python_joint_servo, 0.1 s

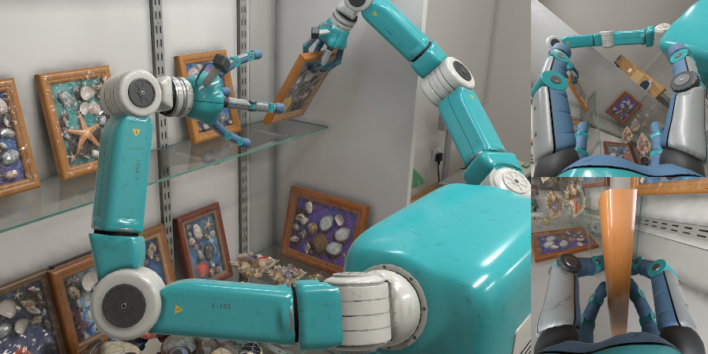R joints 122 60 -69 57 -89 99 -111, 561 -326 612, 59 1 -81, 58 -70 41, 24, tips 0 -24 121, 13 0 120, 0 13 120, -25 0 121. L joints 72 57 2 97 -37 80 -106, 311 195 635, -20 -97 -15, -98 21 -2, 126, tips 0 73 123, 73 0 123, 0 -73 123, -73 0 123. Torso joints 652. Camera -346 929 837, 61 -72 -32, -76 -65 1
right.servo_j([2.128, 1.051, -1.204, 0.986, -1.554, 1.728, -1.938])
right.gripper.move(0.024)
right.move_thumb(0.000, -0.024, 0.121)
right.move_index(0.013, 0.000, 0.120)
right.move_middle(0.000, 0.013, 0.120)
right.move_ring(-0.025, 0.000, 0.121)
left.servo_j([1.263, 0.996, 0.028, 1.701, -0.643, 1.405, -1.855])
left.gripper.move(0.126)
left.move_thumb(0.000, 0.073, 0.123)
left.move_index(0.073, 0.000, 0.123)
left.move_middle(0.000, -0.073, 0.123)
left.move_ring(-0.073, 0.000, 0.123)
torso.move(0.652)

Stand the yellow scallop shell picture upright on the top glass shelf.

right.servo_j([2.120, 0.960, -1.223, 0.767, -1.590, 1.677, -2.075])
right.gripper.move(0.009)
right.move_thumb(0.001, -0.006, 0.112)
right.move_index(-0.010, 0.004, 0.103)
right.move_middle(0.004, -0.010, 0.104)
right.move_ring(0.000, 0.005, 0.107)
